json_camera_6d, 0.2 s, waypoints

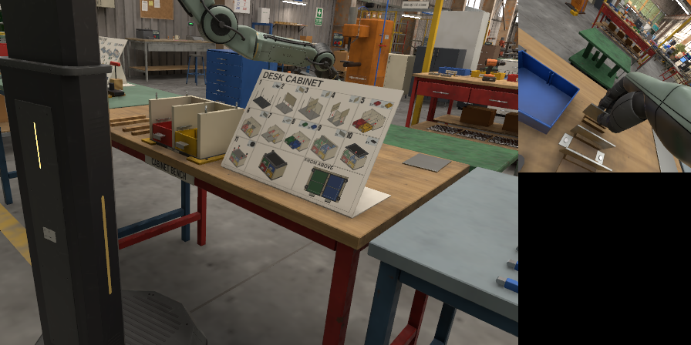R 258 -186 1415, -3 92 38, 69 -26 68, 0, tips 19 47 148, 30 64 150, 7 64 149, -13 50 69. Base. Camera 1233, 6 -94 -34
{"arm": {"position": [0.258, -0.186, 1.415], "rotation": [-0.725, -0.283, 0.628, 0.688, -0.257, 0.679], "gripper": 0.000, "thumb": [0.019, 0.047, 0.148], "index": [0.030, 0.064, 0.150], "middle": [0.007, 0.064, 0.149], "ring": [-0.013, 0.050, 0.069]}, "base": [0.000, 0.000, 0.000]}

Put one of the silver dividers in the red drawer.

{"arm": {"position": [0.246, -0.214, 1.407], "rotation": [-0.714, -0.280, 0.642, 0.700, -0.256, 0.667], "gripper": 0.000, "thumb": [0.021, 0.058, 0.144], "index": [0.030, 0.058, 0.147], "middle": [0.007, 0.059, 0.146], "ring": [-0.014, 0.051, 0.067]}, "base": [0.000, 0.000, 0.000]}
